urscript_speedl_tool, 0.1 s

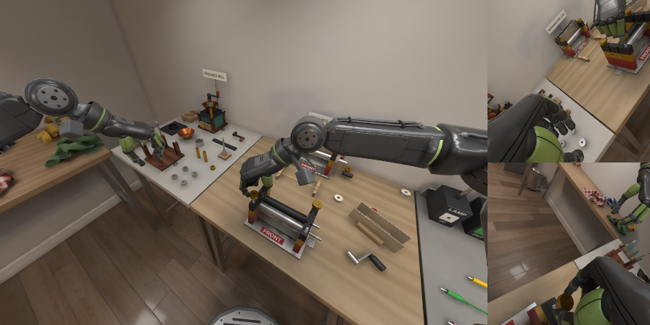R 30 387 294, 0 100 0, -100 0 7, 10, tips 16 29 124, 15 64 125, 7 45 63, -10 43 56, -22 42 50. L -271 320 367, 0 100 -1, -81 0 -58, 30, tips 15 -24 125, 21 -69 126, 4 -69 126, -13 -69 122, -27 -71 109. Base. Camera 551, 0 67 74, 100 0 0

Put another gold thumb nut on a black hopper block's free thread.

speedl(in_tool([0.000, 0.002, 0.021, 0.00, 0.00, 0.00]), a=5) # right
rq_move(255) # right
set_thumb([0.000, 0.000, 0.000]) # right
set_index([0.000, 0.000, 0.000]) # right
set_middle([0.000, 0.000, 0.000]) # right
set_ring([0.000, 0.000, 0.000]) # right
set_little([0.000, 0.000, 0.000]) # right
speedl(in_tool([0.000, 0.000, 0.000, 0.00, 0.00, 0.00]), a=5) # left
rq_move(176) # left
set_thumb([0.000, 0.000, 0.000]) # left
set_index([0.000, 0.000, 0.000]) # left
set_middle([0.000, 0.000, 0.000]) # left
set_ring([0.000, 0.000, 0.000]) # left
set_little([0.000, 0.000, 0.000]) # left
set_base([0.000, 0.000, 0.00])
